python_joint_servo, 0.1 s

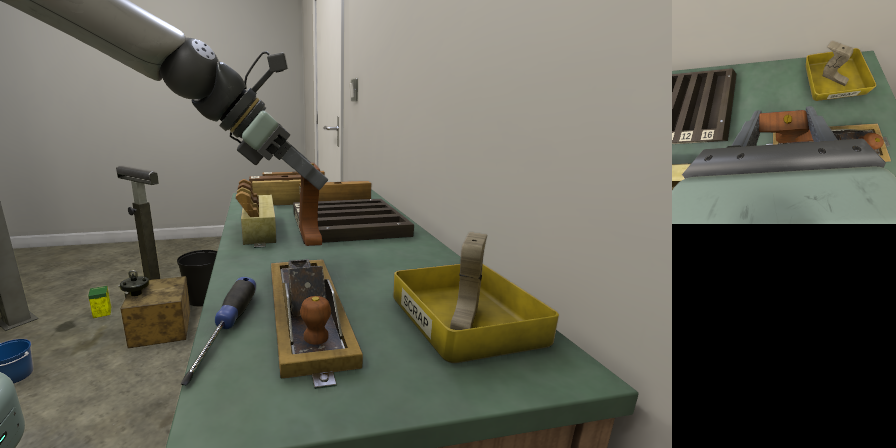R joints -89 18 -58 109 -28 23 60, 541 290 180, 74 3 -67, 2 -100 -2, 62. Torso joints 420. Camera 464 -307 287, 17 94 -30, 98 -18 0
arm.servo_j([-1.555, 0.316, -1.011, 1.902, -0.496, 0.404, 1.046])
arm.gripper.move(0.062)
torso.move(0.420)

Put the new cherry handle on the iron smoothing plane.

arm.servo_j([-1.625, 0.338, -1.069, 1.968, -0.534, 0.368, 1.126])
arm.gripper.move(0.052)
